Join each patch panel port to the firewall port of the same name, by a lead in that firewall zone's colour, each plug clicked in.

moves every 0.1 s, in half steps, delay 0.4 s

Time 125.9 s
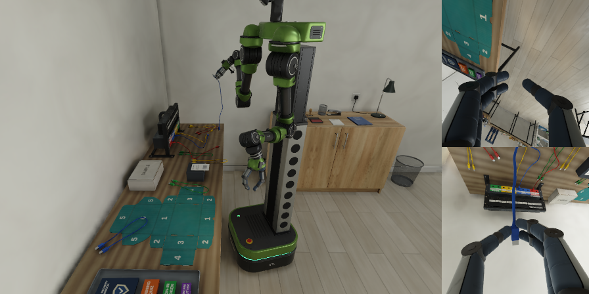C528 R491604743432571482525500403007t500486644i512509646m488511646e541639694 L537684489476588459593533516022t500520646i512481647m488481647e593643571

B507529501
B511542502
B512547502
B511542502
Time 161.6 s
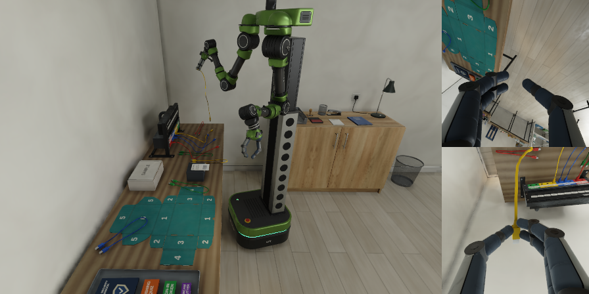C528 R452597793450587502498500400006t500489645i512511647m488513647e515619742 L540669541476588458593533517022t500520646i512481647m488481647e594627623

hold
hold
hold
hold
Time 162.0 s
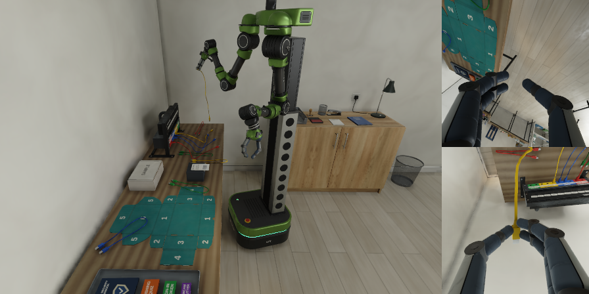C528 R452597793450587502498500400006t500489645i512511647m488513647e515619742 L540669541476588458593533517022t500520646i512481647m488481647e594627623

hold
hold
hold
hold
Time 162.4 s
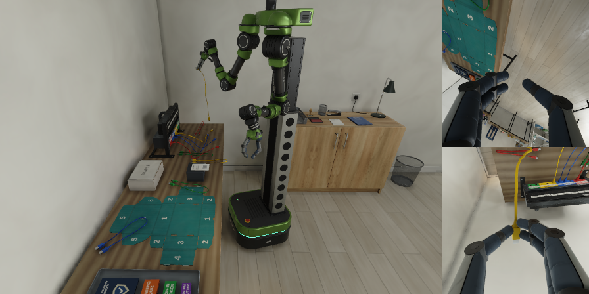C528 R452597793450587502498500400006t500489645i512511647m488513647e515619742 L540669541476588458593533517022t500520646i512481647m488481647e594627623

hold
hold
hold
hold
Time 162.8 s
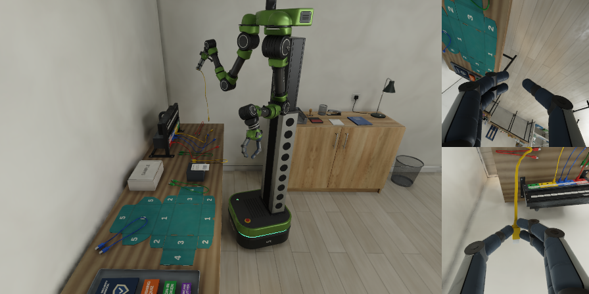C528 R452597793450587502498500400006t500489645i512511647m488513647e515619742 L540669541476588458593533517022t500520646i512481647m488481647e594627623

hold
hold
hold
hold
